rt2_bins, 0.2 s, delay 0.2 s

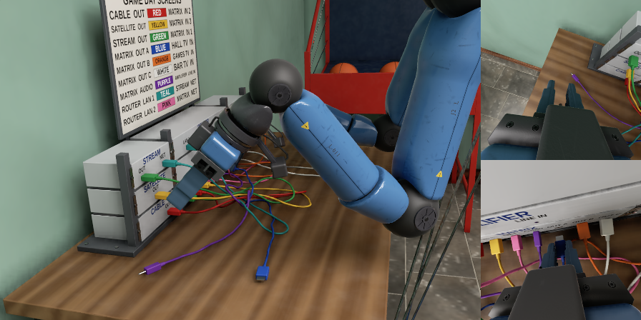R 602 -129 41, 51 1 -86, 0 -100 -1, 19. L 484 423 176, 67 12 -73, 18 -98 0, 24. Base. Camera 165 1048 446, 31 -90 -30, -95 -31 -6

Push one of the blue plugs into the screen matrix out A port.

0 134 127 128 127 128 128 255 128 128 128 128 128 128 190 128 128 128
